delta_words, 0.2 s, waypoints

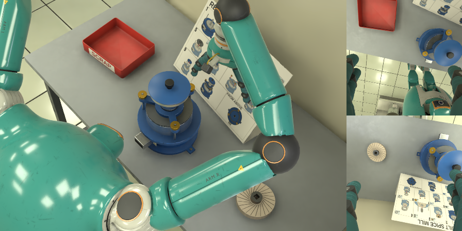R 128 920 739, 0 100 0, -79 0 61, 126, tips 0 -75 146, 12 74 147, -12 74 147. L -130 880 1071, 0 100 0, 79 0 -61, 126, tips 0 75 145, 12 -74 147, -12 -74 147. Base. Camera 1382, 1 82 57, 100 -1 0

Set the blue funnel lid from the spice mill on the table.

R left 2 up 1 near 1 tipaway 0 L left 2 up 1 near 1 tipaway 0 B519490506
